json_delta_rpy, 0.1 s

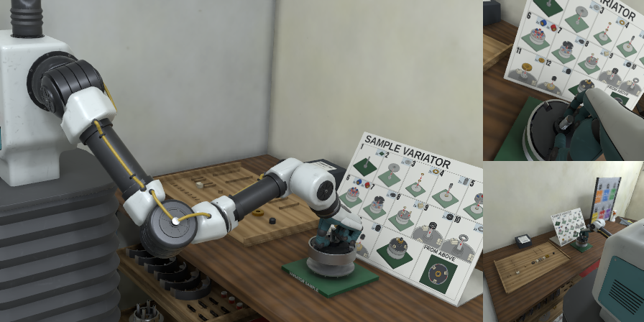R 520 -434 77, 6 20 -98, 99 -13 3, 15, tips 18 26 107, 17 66 109, 7 45 62, -10 43 56, -22 42 51. Base. Camera -526 -1453 761, 57 75 -32, 80 -59 4

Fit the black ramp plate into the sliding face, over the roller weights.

{"arm": {"grip": 0.21, "thumb": {"thumb_x": -0.7, "thumb_y": -3.1, "thumb_z": 1.1}, "index": {"index_x": -1.0, "index_y": 2.4, "index_z": 0.1}}}
